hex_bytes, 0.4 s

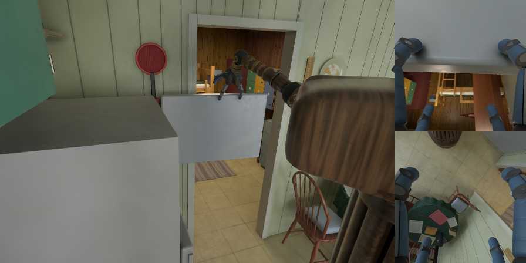R 888 57 860, -11 99 9, -11 -10 99, 195, tips 0 -110 179, 109 0 179, 0 109 179, -109 0 179. L 212 236 1472, -14 77 63, -55 47 -70, 185, tips 0 102 179, 104 1 178, 0 -102 179, -102 0 179. Camera 1917, 1 35 94, 100 -2 0

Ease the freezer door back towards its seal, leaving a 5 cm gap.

80580980280080080000080080080080080080080080080080080080095B917AA481780D8140D9800800800800800800800800800800800800
